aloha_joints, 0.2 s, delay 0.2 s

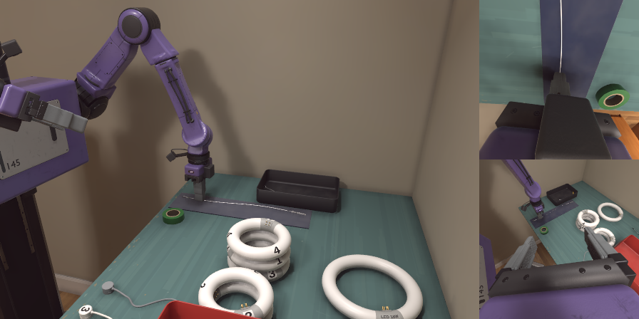R joints 139 77 79 142 104 54 -17, 360 -79 366, 40 74 -53, 91 -37 18, 94. L joints 143 7 -10 122 8 -25 -5, 409 317 15, -1 -1 -100, 3 -100 0, 0. Torso joints 682. Base. Camera 930 -560 573, -37 84 -39, 92 40 0
[2.500, 0.120, -0.168, 2.122, 0.135, -0.434, -0.089, 0.00, 2.425, 1.348, 1.386, 2.475, 1.820, 0.948, -0.304, 1.00, 0.682, 0.000, 0.000, 0.000]

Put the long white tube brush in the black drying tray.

[2.662, 0.100, -0.183, 2.185, 0.139, -0.454, -0.084, 0.00, 2.426, 1.349, 1.387, 2.476, 1.820, 0.948, -0.304, 1.00, 0.683, 0.000, 0.000, 0.000]
